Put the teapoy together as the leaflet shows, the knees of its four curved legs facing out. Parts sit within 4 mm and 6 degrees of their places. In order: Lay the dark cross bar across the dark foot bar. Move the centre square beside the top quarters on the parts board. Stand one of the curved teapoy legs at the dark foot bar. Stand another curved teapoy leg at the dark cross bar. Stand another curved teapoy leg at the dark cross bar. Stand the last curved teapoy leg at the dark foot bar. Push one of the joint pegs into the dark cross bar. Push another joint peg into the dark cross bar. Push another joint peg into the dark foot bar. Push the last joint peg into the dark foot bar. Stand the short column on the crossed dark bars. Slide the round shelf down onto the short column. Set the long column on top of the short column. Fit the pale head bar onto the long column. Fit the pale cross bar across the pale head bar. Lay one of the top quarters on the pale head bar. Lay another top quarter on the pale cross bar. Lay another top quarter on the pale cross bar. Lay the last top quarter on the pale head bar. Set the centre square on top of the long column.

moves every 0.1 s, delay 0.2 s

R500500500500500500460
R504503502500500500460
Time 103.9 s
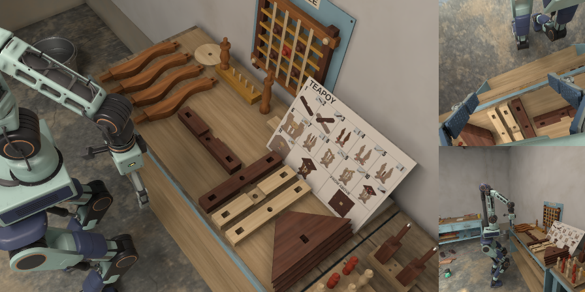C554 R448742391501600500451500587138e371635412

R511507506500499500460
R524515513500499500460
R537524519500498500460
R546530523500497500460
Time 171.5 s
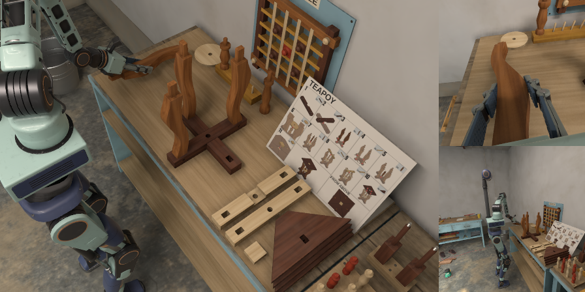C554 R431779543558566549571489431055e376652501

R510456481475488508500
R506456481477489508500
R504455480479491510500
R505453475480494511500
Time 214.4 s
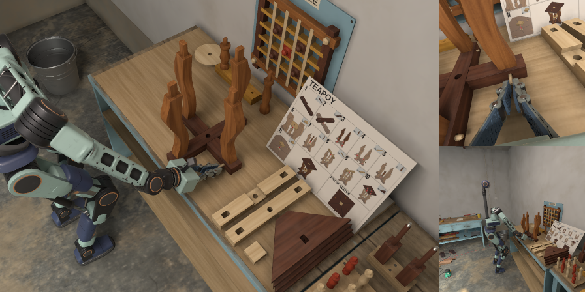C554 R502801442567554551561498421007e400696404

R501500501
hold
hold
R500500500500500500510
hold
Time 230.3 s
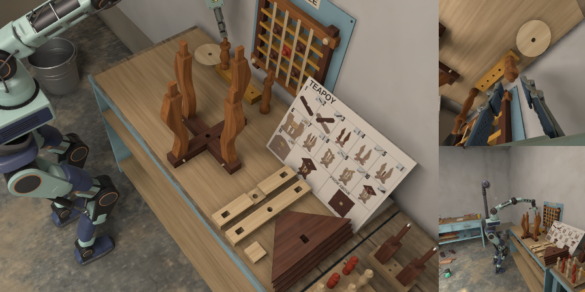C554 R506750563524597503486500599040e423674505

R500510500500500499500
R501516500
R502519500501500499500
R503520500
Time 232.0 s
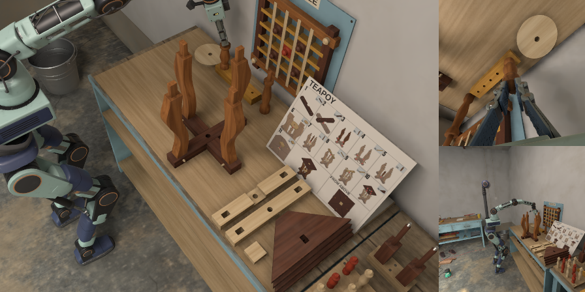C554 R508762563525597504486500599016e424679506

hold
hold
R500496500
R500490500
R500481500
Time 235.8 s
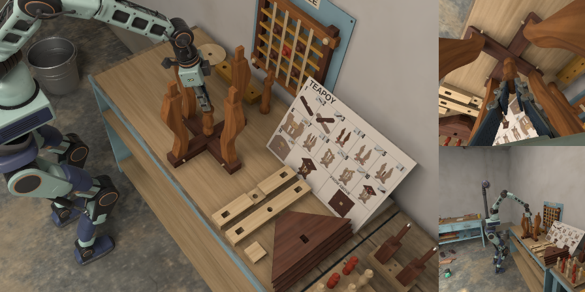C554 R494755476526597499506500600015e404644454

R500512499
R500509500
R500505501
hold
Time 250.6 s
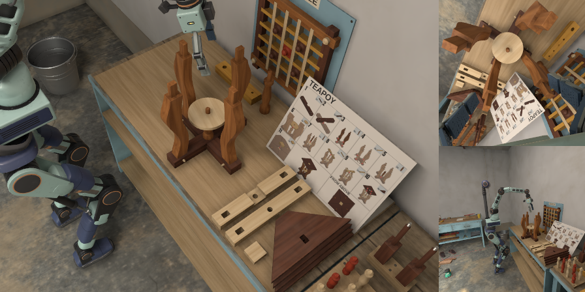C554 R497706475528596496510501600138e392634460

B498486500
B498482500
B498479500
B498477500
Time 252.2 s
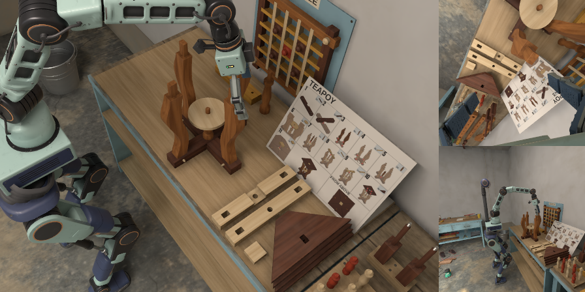C554 R522706436528596496510501600138e416634422

B496462500
B496462500
B496462500
B497463500
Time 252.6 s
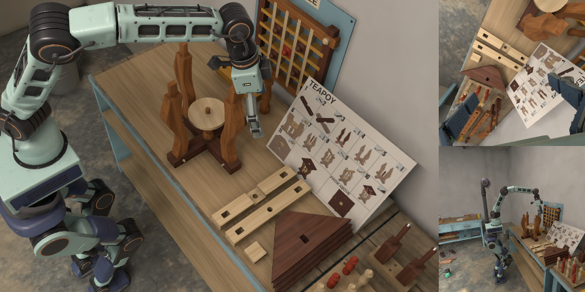C554 R531706421528596496510501600138e425634407

B497465501
B497468501
B497470500
B497472500
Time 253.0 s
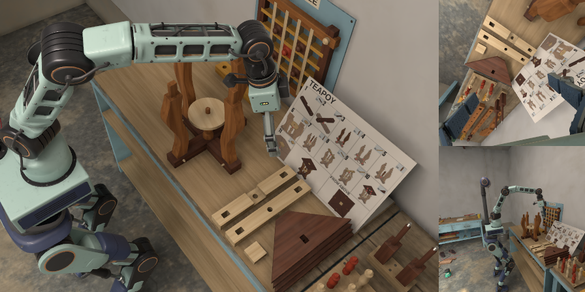C554 R538706409528596496510501600138e433634393

B497473500
B497476500
B498479500
B499482500
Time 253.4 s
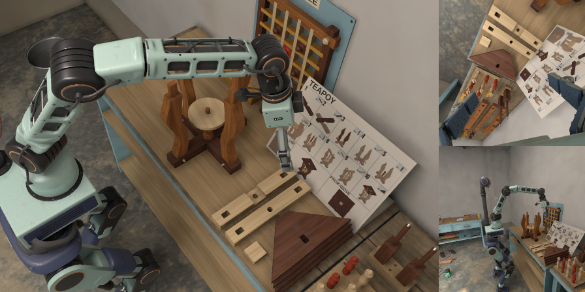C554 R546706397528596496509501600138e440634382

B499485500
B499488500
B499491500
B499494500
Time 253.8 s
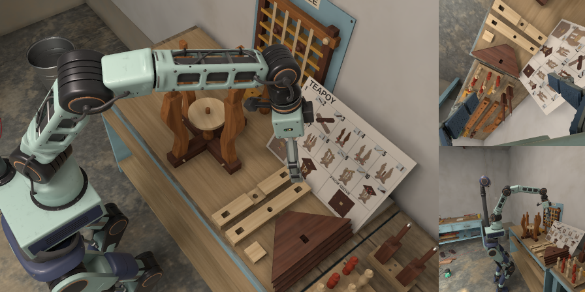C554 R550706391528596496509501600138e444634376

hold
hold
hold
hold
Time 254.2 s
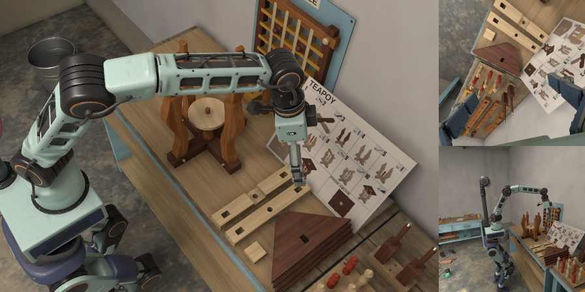C554 R551706389528596496509501600138e446634373

hold
R500502508501498500460
R501505518501495500460
R502511534502490500460
R503515547503486501460
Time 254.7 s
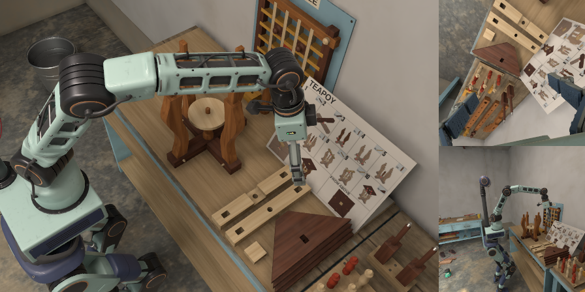C554 R551706390528596497508500600136e446634373

R502518555504483501460
R501520557504482501460
R500521558505482501460
R500521559505481501470e523518506
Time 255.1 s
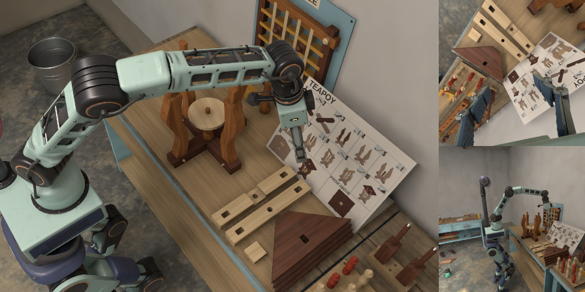C554 R552712409527596506489497599085e451637376

R499520557505482501500
R498518557505483500500
R498516560505483499500
R498514561505483498500
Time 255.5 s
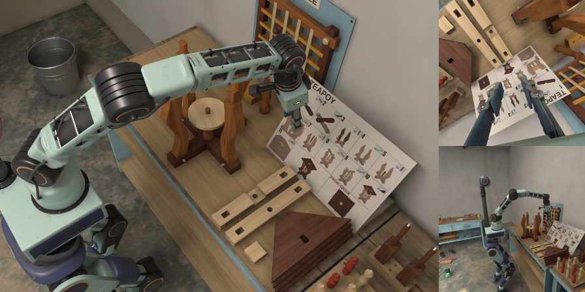C554 R552721434521596519462490592040e461644379

R498513561505484497500
R498513559504484496500
R497513560504482495500e516524523
R496515560504480494500e516527523
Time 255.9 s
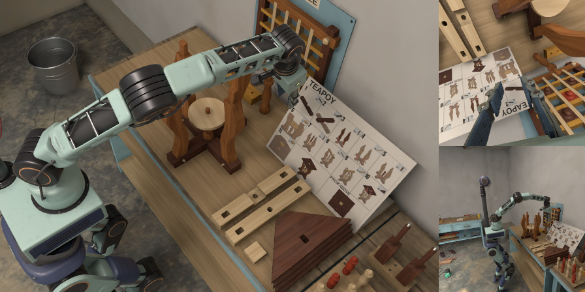C554 R552727458517594529442486580040e470653388

R495518556504478492500
R493521555504475491500
R491524549503474491500
R491525543503475491500
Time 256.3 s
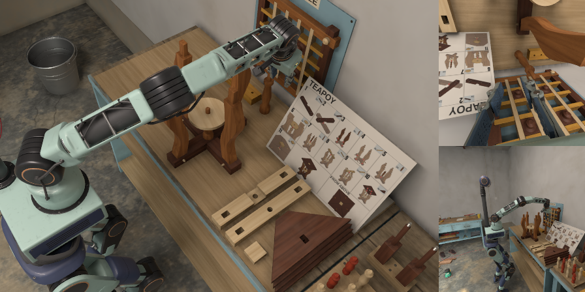C554 R550733484514591538421487560040e477665399

R493518530503481493500
R495511517502488495500
R497505508501494498500
hold
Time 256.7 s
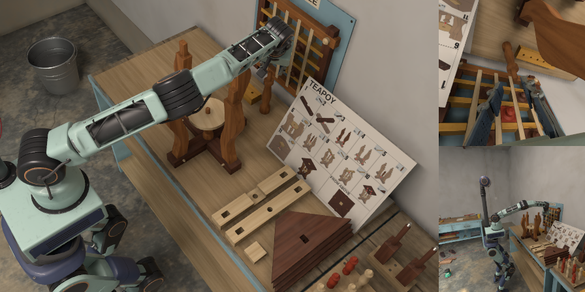C554 R547744505509588547403498523040e481676408

hold
hold
R500505499
R500511499500501499500
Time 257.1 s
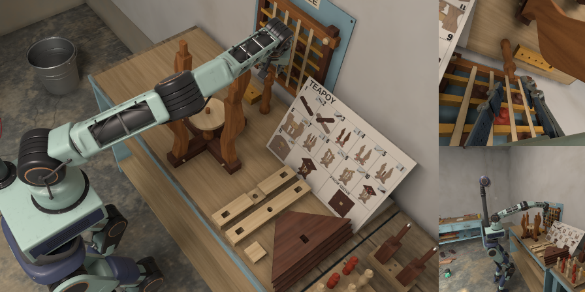C554 R546745508508588548402500518040e481678409

R500517500
R499520501500500499500
R500520504
R501517506
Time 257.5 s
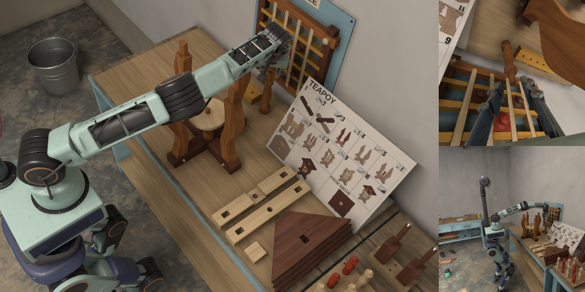C554 R546750507509587548402500518040e481678409

R501512506
R501509505
R500505503
hold
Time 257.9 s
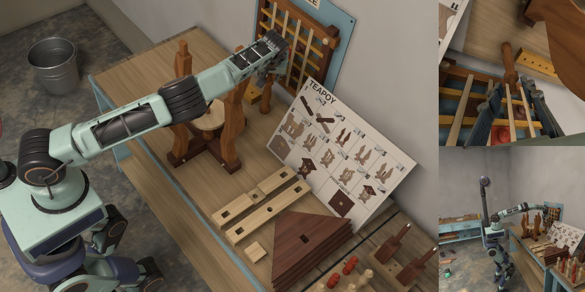C554 R546757509509587548402501518040e482682411

R500500500
hold
R500500500500500500460
hold
hold
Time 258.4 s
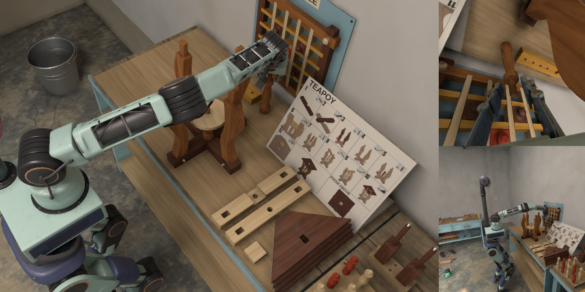C554 R546758510510587548402501518040e482683412

hold
hold
hold
hold
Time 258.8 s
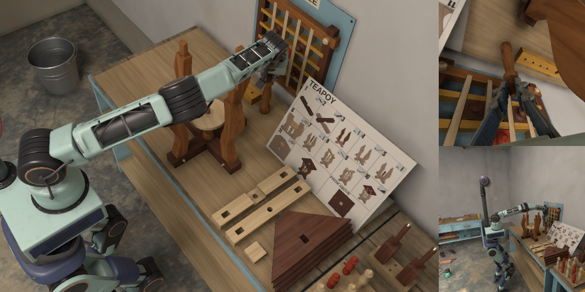C554 R546758510510587548402501518016e482683412

hold
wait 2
R500496500
R500490500
R500481500
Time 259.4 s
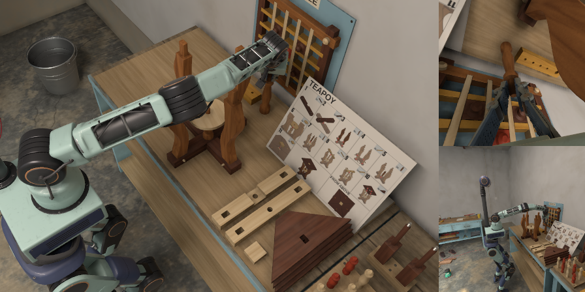C554 R546758510510587548402501518015e482683412

R500475499
R499469493499498499500
R496466485498495499500e497484488
R492463473497491499500
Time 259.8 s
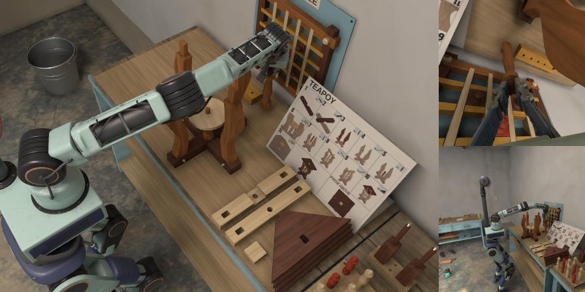C554 R546750510510588547402501518015e481680412

R488462463496488499500
R483461458495486498500
R478462457495486498500
R472462459495487499500
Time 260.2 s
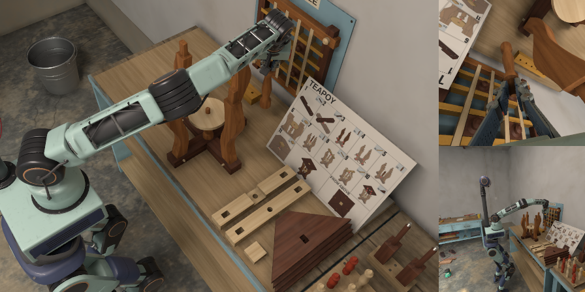C554 R542734497506590544400505504015e479670403

R467463463496488499500
R461465470499489501500e481473466
R455469476501490503500e481478467
R449478483503489505500e481481468
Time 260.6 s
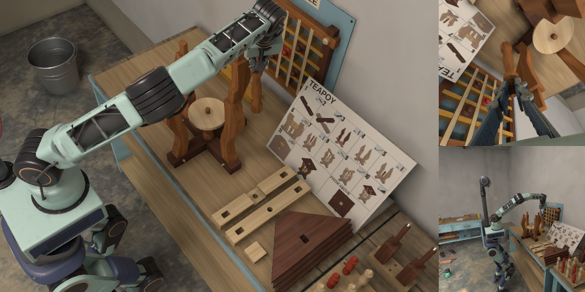C554 R529718480501592539401507485015e471656389

R445486489505489505500e483486469
R450493492505490505500
R457496494504491505500
R471498497503493504500
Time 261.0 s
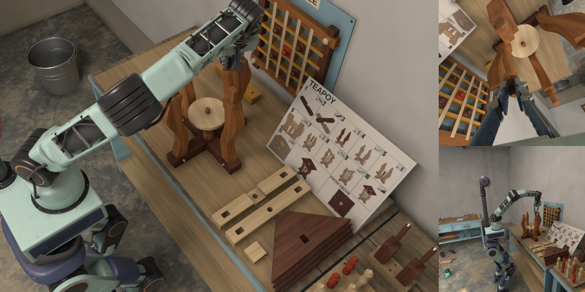C554 R510710474492590542404504473015e462647374

R482499499502496503500
R492500500501498502500
hold
hold
